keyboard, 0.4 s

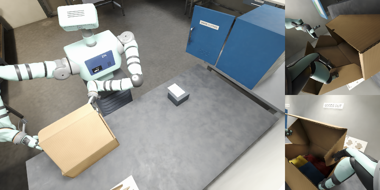R -579 746 269, 53 82 23, 70 -26 -67, 75, tips 13 -4 104, 18 84 106, 3 83 105. L -333 727 421, 65 23 -73, 73 9 68, 0, tips 13 -33 103, 18 -43 105, 4 -44 104. Base. Camera 925, -6 79 61, 100 7 0

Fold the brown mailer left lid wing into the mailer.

R> a4 f17 w4 index 0 -1 -1 L> a4 f19 w6 k3 l2 thumb 1 0 -1
